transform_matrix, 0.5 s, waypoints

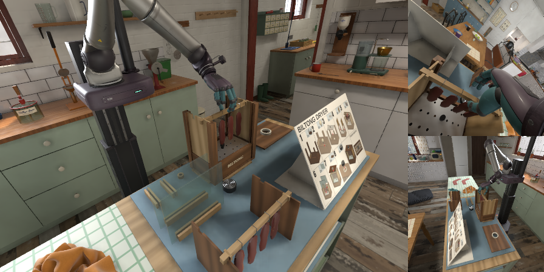R 473 290 299, 17 -3 -99, 98 -5 17, 37, tips 15 20 124, 24 73 125, 6 72 125, -10 41 65, -21 39 59. Base. Camera 969 -214 597, -68 53 -51, 65 76 -8
matrix: 0.056 0.984 0.168 0.473 0.998 -0.052 -0.027 0.290 -0.018 0.169 -0.985 0.299; gripper: 0.037; thumb: 0.015 0.020 0.124; index: 0.024 0.073 0.125; middle: 0.006 0.072 0.125; ring: -0.010 0.041 0.065; little: -0.021 0.039 0.059
base: 0.000 0.000 0.000

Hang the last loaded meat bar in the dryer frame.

matrix: 0.034 0.964 0.264 0.635 0.999 -0.030 -0.017 0.174 -0.009 0.264 -0.964 0.304; middle: 0.006 0.073 0.125; ring: -0.010 0.041 0.066
